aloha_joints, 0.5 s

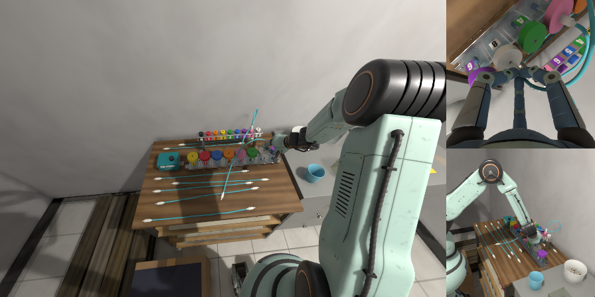R joints 21 34 113 91 32 -133, 553 -81 938, 56 33 -76, 67 37 64, 5, tips 0 -13 145, 9 1 144, -9 2 143. Torso joints 303. Base. Head -6 50. Camera 47 202 1552, 64 -7 -77, -11 -99 0
[0.364, 0.587, 1.978, 1.593, 0.559, -2.318, 0.03, 0.000, -0.013, 0.145, 0.009, 0.001, 0.144, -0.009, 0.002, 0.143, 0.303, 0.000, 0.000, 0.000, -0.105, 0.872]

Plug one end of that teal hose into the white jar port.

[0.364, 0.601, 1.979, 1.618, 0.560, -2.348, 0.00, 0.000, -0.008, 0.144, -0.006, -0.002, 0.135, 0.006, -0.002, 0.135, 0.303, 0.000, 0.000, 0.000, -0.106, 0.872]
